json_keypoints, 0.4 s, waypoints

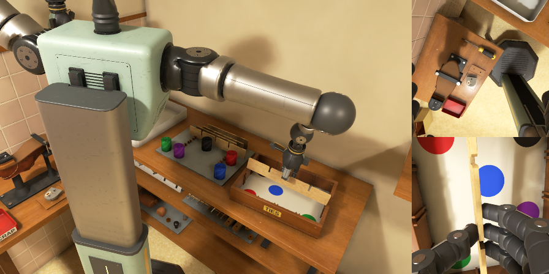R 272 -554 146, 16 3 -99, 94 -32 14, 0, tips 0 -9 144, 23 8 146, 0 8 146, -23 8 146. L 372 371 508, 0 0 -100, 0 -100 0, 126, tips 0 76 145, 23 -74 147, 0 -74 147, -23 -74 147. Base. Camera -667 -413 951, 80 16 -58, 22 -97 4
{"right": {"points": [253.3, -557.9, 264.6, 263.1, -551.1, 144.8, 281.8, -557.6, 147.6], "thumb": [0.0, -8.5, 143.7], "index": [23.0, 7.8, 145.7], "middle": [0.0, 7.9, 145.7], "ring": [-23.0, 7.9, 145.7]}, "left": {"points": [372.3, 371.4, 627.5, 372.0, 298.2, 507.5, 372.0, 444.3, 507.5], "thumb": [0.0, 75.7, 144.9], "index": [23.0, -74.1, 146.5], "middle": [0.0, -74.1, 146.5], "ring": [-23.0, -74.1, 146.5]}, "base": [0.0, 0.0, 0.000]}

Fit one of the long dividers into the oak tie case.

{"right": {"points": [256.4, -544.5, 232.9, 262.5, -545.8, 112.7, 281.3, -552.0, 115.4], "thumb": [0.0, 18.9, 126.3], "index": [23.0, -7.9, 138.5], "middle": [0.0, -7.9, 138.5], "ring": [-23.0, -8.0, 138.4]}, "left": {"points": [371.9, 371.9, 627.4, 371.8, 298.7, 507.5, 371.8, 444.8, 507.4]}, "base": [0.0, 0.1, 0.000]}
